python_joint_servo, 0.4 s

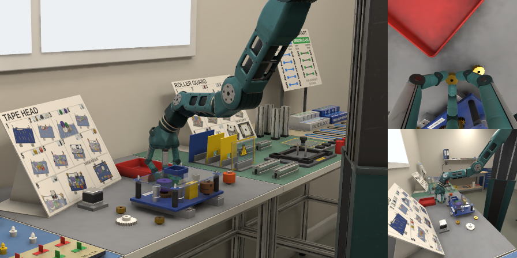R joints 50 27 56 26 -51 137, 429 -361 884, 0 0 -100, -95 30 0, 19, tips 0 -19 151, 14 8 151, -16 9 151. Torso joints 835. Base. Camera 201 1552 1401, 7 -98 -19, -100 -8 3
arm.servo_j([0.878, 0.472, 0.979, 0.458, -0.894, 2.386])
arm.gripper.move(0.019)
arm.move_thumb(0.000, -0.019, 0.151)
arm.move_index(0.014, 0.008, 0.151)
arm.move_middle(-0.016, 0.009, 0.151)
torso.move(0.835)
base.move(0.000, 0.000, 0.000)

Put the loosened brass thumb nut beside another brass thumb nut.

arm.servo_j([0.878, 0.495, 0.872, 0.493, -0.817, 2.331])
arm.gripper.move(0.005)
arm.move_thumb(0.000, -0.008, 0.146)
arm.move_index(0.003, 0.000, 0.145)
arm.move_middle(-0.004, -0.002, 0.143)
